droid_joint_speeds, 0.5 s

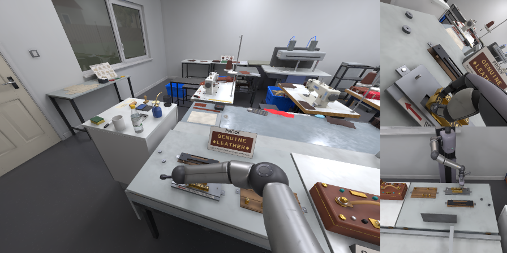R joints 94 14 62 88 -125 -68 106, 555 18 50, 0 0 -100, 95 -30 0, 5, tips 14 27 104, 14 51 105, 5 38 52, -8 36 47. Torso joints 810. Base. Camera 140 -1 671, 82 0 -57, 0 -100 0

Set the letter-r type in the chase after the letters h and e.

[-0.01, 0.01, -0.02, 0.01, -0.01, -0.03, 0.05, 1.00, 0.000, 0.000, 0.000, 0.000, 0.000, 0.000, 0.000, 0.000, 0.000, 0.000, 0.000, 0.000, 0.000, 0.000, 0.000, 0.000]
